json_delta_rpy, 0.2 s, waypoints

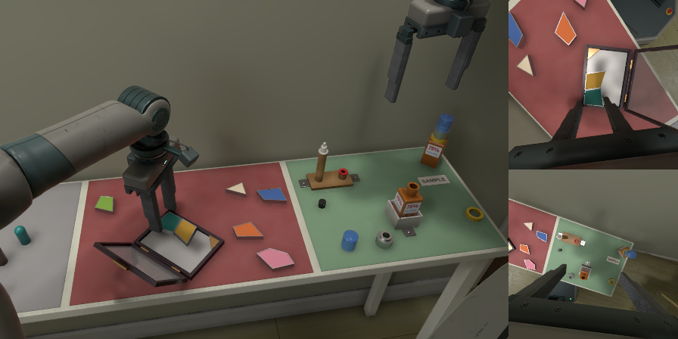R 599 -433 1049, 0 0 -100, -6 -100 0, 128. L 692 74 812, 0 0 -100, -73 68 0, 51. Camera 85 150 1489, 67 -31 -68, -40 -92 2

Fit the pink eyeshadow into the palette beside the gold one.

{"right": {"position": {"x": -0.2, "y": 0.2, "z": 0.3}}, "left": {"position": {"x": -4.9, "y": -5.6, "z": 20.0}, "rotation": {"roll": 0.1, "pitch": 0.1, "yaw": 1.5}}}
